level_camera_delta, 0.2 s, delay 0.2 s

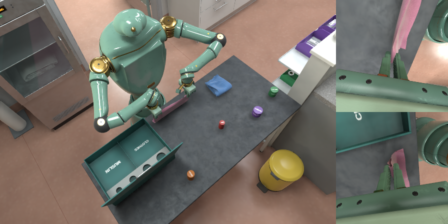R -176 1294 733, 0 100 -1, -61 1 79, 9. L 27 1292 880, 0 100 -1, -60 1 80, 9. Base. Camera 1398, -6 86 50, 100 8 0

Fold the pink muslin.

R497459504500498500497 L492459511501498500496 B500500500
